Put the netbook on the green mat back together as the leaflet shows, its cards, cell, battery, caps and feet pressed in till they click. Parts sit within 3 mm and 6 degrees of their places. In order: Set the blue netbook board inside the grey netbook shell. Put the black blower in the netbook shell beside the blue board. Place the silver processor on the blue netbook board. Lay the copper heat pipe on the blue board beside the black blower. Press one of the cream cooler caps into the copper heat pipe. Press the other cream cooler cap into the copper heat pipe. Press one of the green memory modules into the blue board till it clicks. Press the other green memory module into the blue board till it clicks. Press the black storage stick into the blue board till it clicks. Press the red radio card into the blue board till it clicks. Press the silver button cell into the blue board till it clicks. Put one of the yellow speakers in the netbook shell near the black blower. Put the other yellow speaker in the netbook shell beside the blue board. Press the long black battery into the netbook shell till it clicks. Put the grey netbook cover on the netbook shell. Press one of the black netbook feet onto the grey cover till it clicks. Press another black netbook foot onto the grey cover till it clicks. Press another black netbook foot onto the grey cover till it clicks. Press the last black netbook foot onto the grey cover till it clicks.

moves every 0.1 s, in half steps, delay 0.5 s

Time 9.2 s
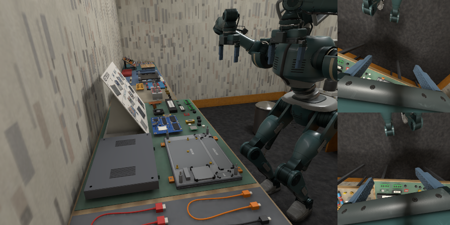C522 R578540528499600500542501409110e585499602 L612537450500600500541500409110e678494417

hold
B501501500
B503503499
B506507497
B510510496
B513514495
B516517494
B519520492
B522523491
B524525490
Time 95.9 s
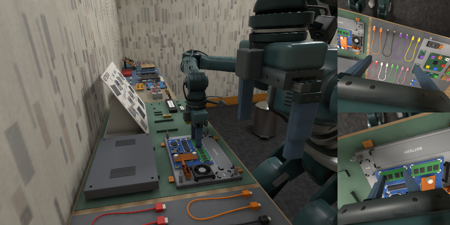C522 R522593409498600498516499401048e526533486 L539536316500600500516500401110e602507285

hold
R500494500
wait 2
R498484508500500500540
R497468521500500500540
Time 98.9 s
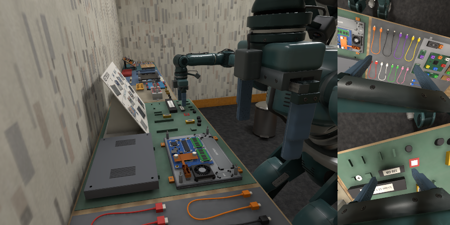C522 R513590508498600499516499401092e582540541 L538537315500600500516500401110e602507285

R501526497
R499524498
R500520500
R500516500
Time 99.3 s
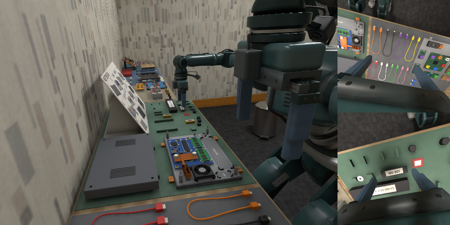C522 R513591509498600499516500401092e583540541 L538537315500600500516500401110e602507285

hold
hold
hold
R500500500500500500484
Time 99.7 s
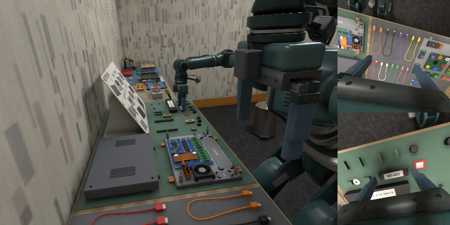C522 R513596508498600499516500401092e583541541 L538537315500600500516500401110e602507285

hold
hold
hold
hold
hold
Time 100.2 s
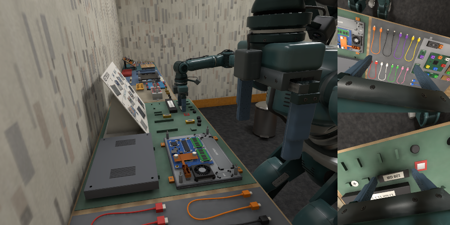C522 R513597508498600499516500401092e583541541 L538537315500600500516500401110e602507285

R499490498500500500495
R499470496
R498456475
R500454445
R499464417e457486485
R499478400e443482478
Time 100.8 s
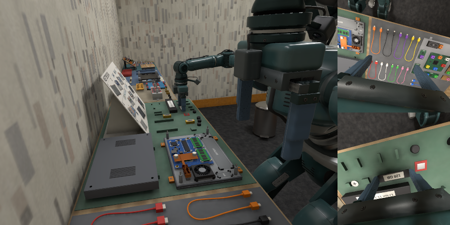C522 R513597508498600499516500401079e583541541 L538537315500600500516500401110e602507285

R499492393
R499498388
R500500390
R498500391
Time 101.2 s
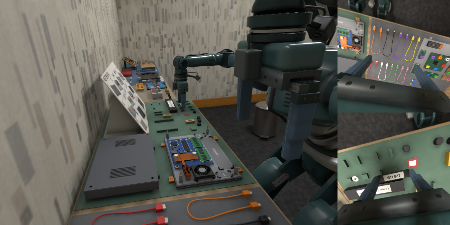C522 R513590503498600499516500401079e580540541 L538537315500600500516500401110e602507285

R498500391e423482448
R497500390
R497500390500500500500
R498500391
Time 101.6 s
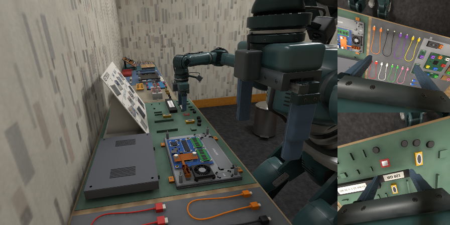C522 R513587481498600499516500401079e567537535 L538537315500600500516500401110e602507285

R498500391
R499500388e437486410
R497500390
R497500390
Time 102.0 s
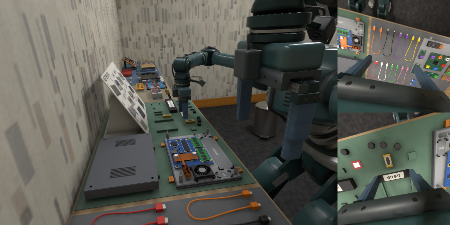C522 R513587457498600499516499401079e550533524 L538537315500600500516500401110e602507285

R497506392
R498510401
R499518422
R499528451
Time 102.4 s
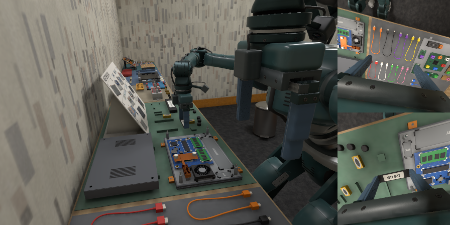C522 R513587434499600499516499401079e535532507 L538537315500600500516500401110e602507285

R499528479
R500516493
hold
hold
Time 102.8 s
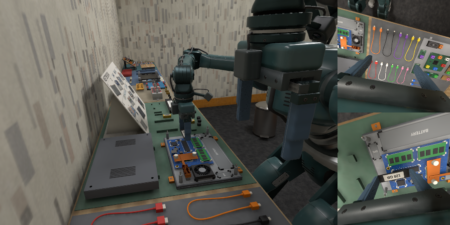C522 R513588412499600499516499401079e526531487 L538537315500600500516500401110e602507285

hold
hold
R498500501501502494500
R498500501502502492500
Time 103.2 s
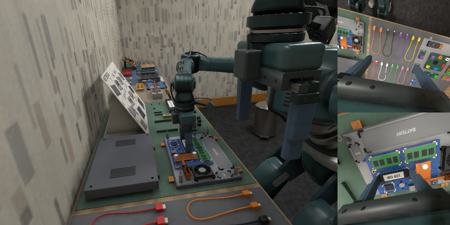C522 R513593405499600498516499401079e524534481 L538537315500600500516500401110e602507285

R498502501e499496496
R500502500
R500502500
R500504500
hold
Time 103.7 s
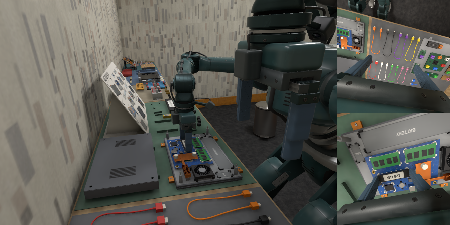C522 R513593405500600499516499401079e524534480 L538537315500600500516500401110e602507285

hold
R500502500500500500510
R500502500500500500504
R500500500
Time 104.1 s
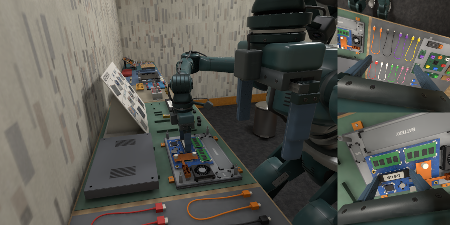C522 R512593405502600499515499401079e524534480 L538537315500600500516500401110e602507285

R501496502499500503500
R500492500498500508500
R500494500
hold
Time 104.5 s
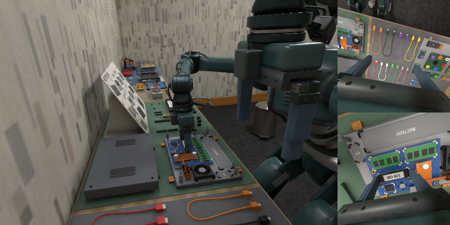C522 R512593405502600499515499401084e524534480 L538537315500600500516500401110e602507285

R500498500
hold
hold
hold
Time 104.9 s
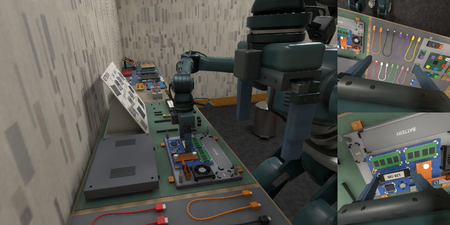C522 R512593405499600499515499401083e525533481 L538537315500600500516500401110e602507285

R500502500500500500477
hold
hold
hold
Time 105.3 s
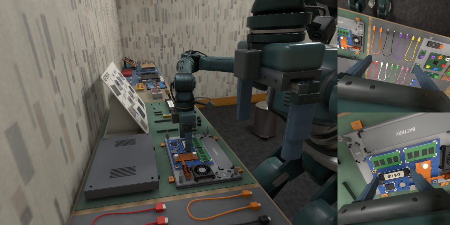C522 R512592405498600498515499401083e525533481 L538537315500600500516500401110e602507285

hold
hold
R500502500
R500508500
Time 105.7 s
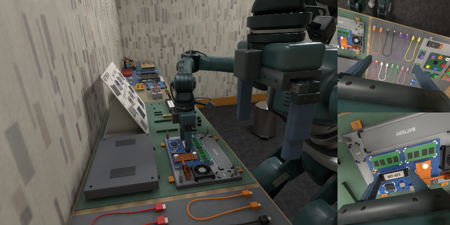C522 R512592405498600498515499401068e525533481 L538537315500600500516500401110e602507285

R500516500
R501522502
R501530502
R501538502
R501542502
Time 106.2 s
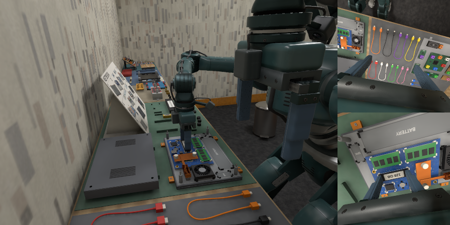C522 R512593405498600498515499401060e525533481 L538537315500600500516500401110e602507285

hold
hold
hold
R501530502
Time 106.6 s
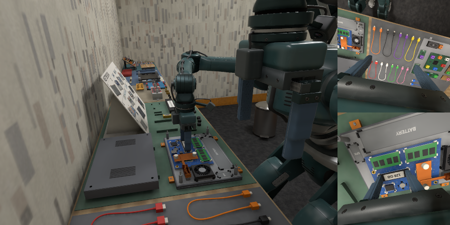C522 R512593405497600498515499401060e525534481 L539536315500600500516500401110e602507285

R501510502
R501498502
hold
R501498502
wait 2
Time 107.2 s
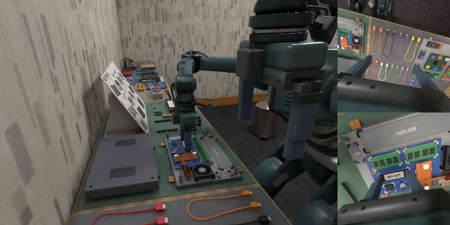C522 R512593405498600498515499401060e524534481 L539537315500600500516500401110e602507285

R500482507500500500482
R500466519
R504468550e514478548
R506482582
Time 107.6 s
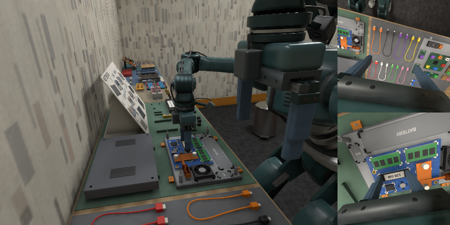C522 R513593405499600498515499401060e525534481 L538536315500600500516500401110e602507285

R508492604
R509496609
R509500613502502499500
R508500612
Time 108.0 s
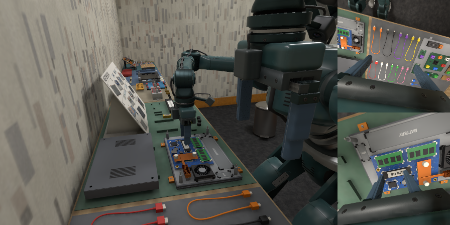C522 R513588408498600498516499401046e525532483 L538537315500600500516500401110e602507285

R509502613e569506591
R509500613500502500500e577506586
R510500610e582508578
R509500613502502499500
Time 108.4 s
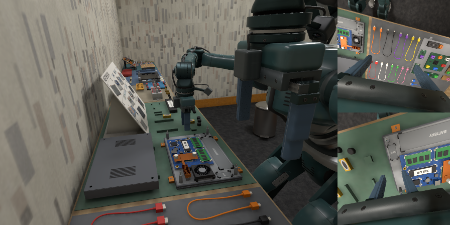C522 R514587430498600498515498401042e532531502 L538537315500600500516500401110e602507285

R508502612502502499500
R508502612
R509506606
R507514598500502500500
